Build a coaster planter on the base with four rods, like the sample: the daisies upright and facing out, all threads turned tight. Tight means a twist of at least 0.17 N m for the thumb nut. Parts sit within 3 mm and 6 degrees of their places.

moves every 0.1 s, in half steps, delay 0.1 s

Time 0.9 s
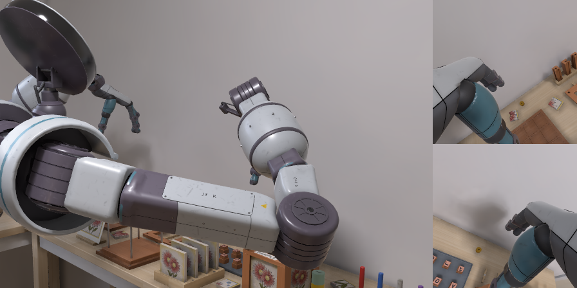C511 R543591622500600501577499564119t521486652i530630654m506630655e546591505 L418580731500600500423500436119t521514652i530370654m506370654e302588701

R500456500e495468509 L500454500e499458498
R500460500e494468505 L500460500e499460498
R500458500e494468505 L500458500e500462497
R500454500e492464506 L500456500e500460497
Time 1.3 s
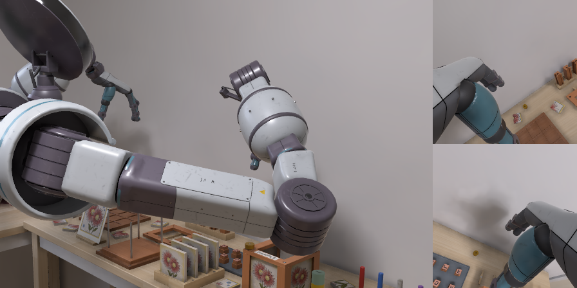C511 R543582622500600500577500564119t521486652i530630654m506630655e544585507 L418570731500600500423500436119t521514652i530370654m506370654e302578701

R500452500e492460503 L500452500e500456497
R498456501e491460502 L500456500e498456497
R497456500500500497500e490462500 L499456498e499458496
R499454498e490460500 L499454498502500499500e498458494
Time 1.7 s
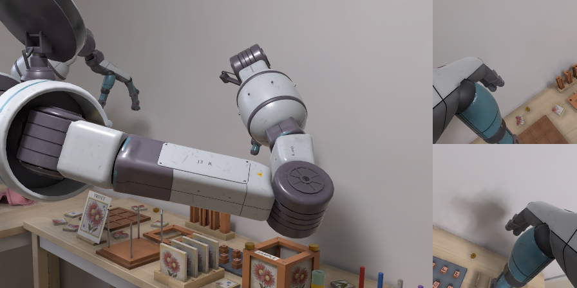C511 R543571622500600500577499564119t521486652i530630654m506630655e543577508 L418560731500600500423500436119t521513652i530370654m506370654e302569700

R500456500e489460499 L499456498e498460494
R500458500e488460497 L500458500e498460494
R500454500e486458498 L500454500e501458494
R500456500e485458497 L500456500e501460494
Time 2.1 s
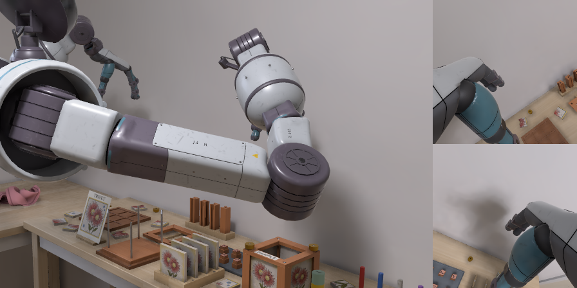C511 R543561622502600501577498564119t521486652i530630654m506630655e540568508 L418550731501600501423501436119t521513652i530370654m506370654e302560699

R500458500e482458496 L500458500e499462493
R499458498e479460496 L500458500e501462492
R500460500e476460496 L500458500e503462490
R500468500e475464494 L500468500e501466489
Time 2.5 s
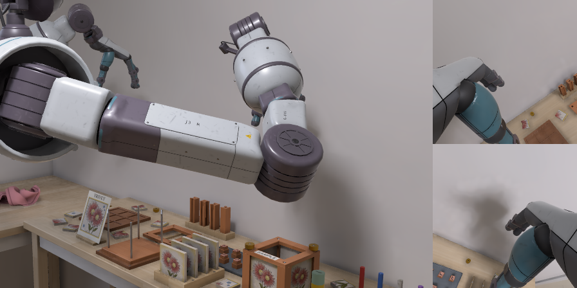C511 R543552622502600501577498564119t521486652i530630654m506630655e536559507 L418541731501600501423501436119t521514652i530370654m506370654e303551698

R501480502498500501500e472470494 L501478502498500501500e501472489
Re473484495 Le504482489
R502506503500500503500 L504502505498500501500
R501514502e492514503 L504512502
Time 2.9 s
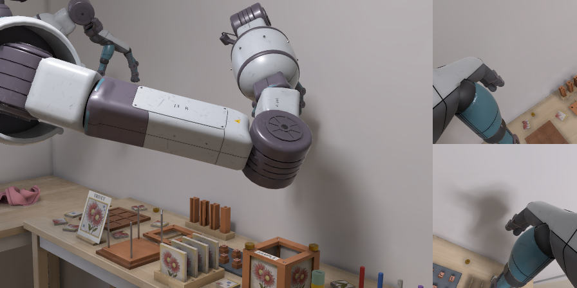C511 R543548622501600500577499564119t521486652i530630654m506630655e531552507 L418537731500600500423500436119t521514652i530370654m506370654e304545696

hold
hold
R499490498
hold
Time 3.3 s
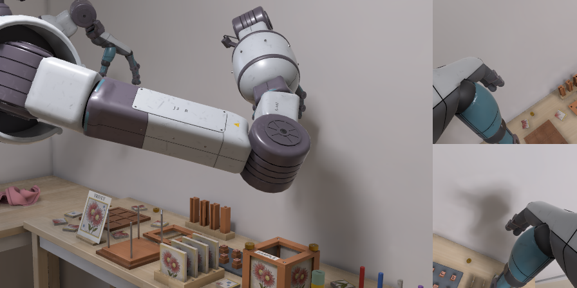C511 R543550622499600500577501564119t521486652i530630654m506630655e530554507 L418538731500600499423499436119t521514652i530370654m506370654e304546696

Ri499500500m500498500
Ri497500500m500476498
Ri494500500m500446482
Ri493500499m502433454
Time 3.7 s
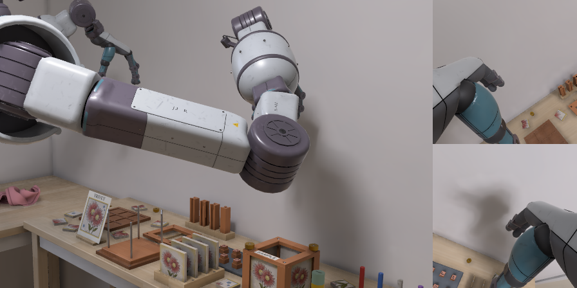C511 R543550622500600500577500564116t521486652i528629654m506616654e530554507 L418538731500600499423499436119t521514652i530370654m506370654e304546696

Rm503450448
Rm502477462
Rm501494484
Rm500498492
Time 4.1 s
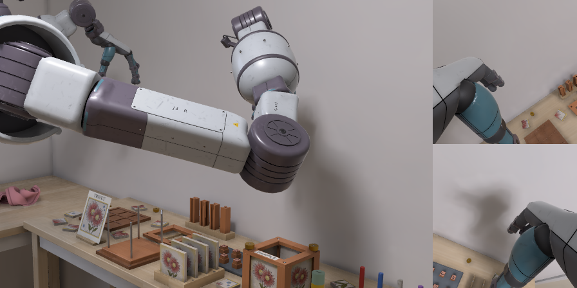C511 R543550622500600500577500564084t521486652i522626654m508555600e530554507 L418538731500600499423500436119t521514652i530370654m506370654e304546696

Rm500500494
hold
Li501500500m501500500
Li503500500m502500500
Lm503500500
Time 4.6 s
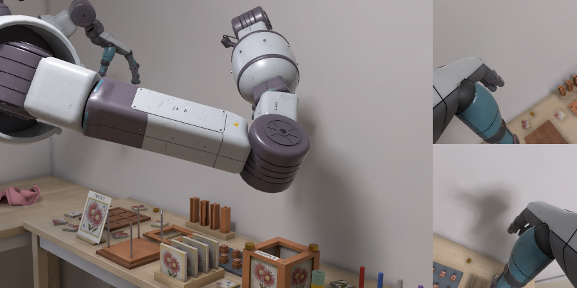C511 R543550622500600500577500564083t521486652i522625654m508555593e530554507 L418538731500600499423500436119t521514652i530370654m506370654e304546696

Li503499500
hold
hold
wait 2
Le496488501
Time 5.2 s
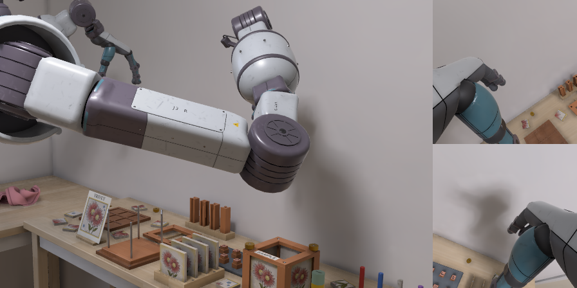C511 R543550622500600500577500564083t521486652i522625654m508555593e530554507 L418538731500600499423500436119t521514652i534370653m509370654e304546696

Le482470499
Le475458497
Le476458496
Le478460495
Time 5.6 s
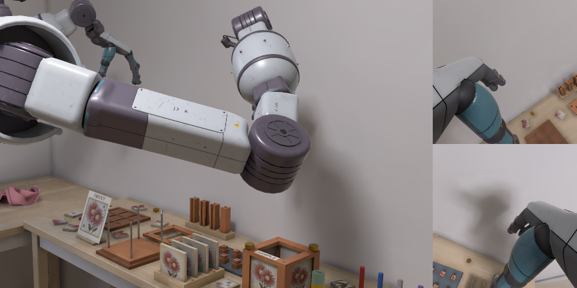C511 R543550622500600500577500564083t521486652i522625654m508555593e530554507 L418538731500600499423499436119t521514652i534370654m509370654e301541696

Le478462495
Le482464496
Le483470495
Le483466495
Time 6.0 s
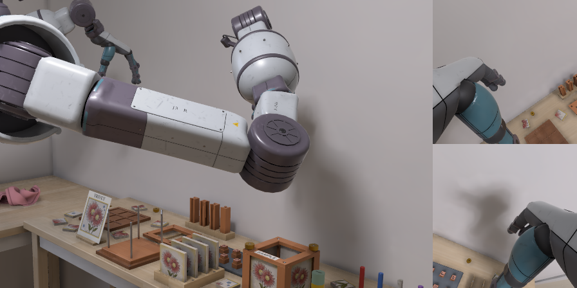C511 R543550622500600500577500564083t521486652i522625654m508555593e530554507 L418538731500600499423499436119t521514652i534370654m509370654e297533695

Le486470496
Le489478496
Le489480496
Le492478496
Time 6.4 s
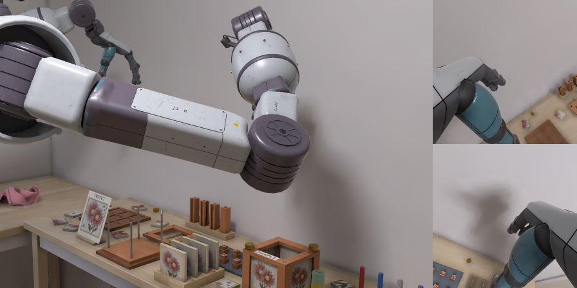C511 R543550622500600500577500564083t521486652i522625654m508555593e530554507 L418538731500600499423499436119t521514652i534370654m509370654e294528694

Le492478496
hold
Le496484498
hold
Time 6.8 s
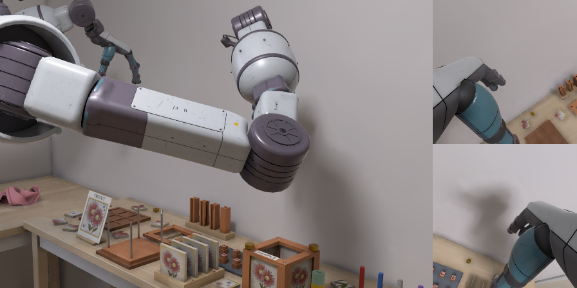C511 R543549622500600500577500564083t521486652i522625654m508555593e530554507 L418538731500600500423500436119t521514652i534370654m509370654e292524693

L500498500500500500500e492484496
Le495482497
hold
L500504500e496488498
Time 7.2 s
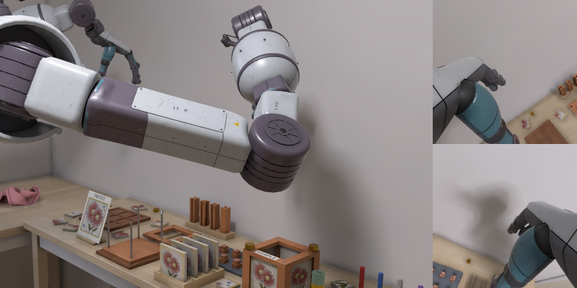C511 R543549622500600500577500564083t521486652i522625654m508555593e530554507 L418537731500600499423499436119t521514652i534370654m509370654e291520692

Le495482497
hold
Le499488498
hold
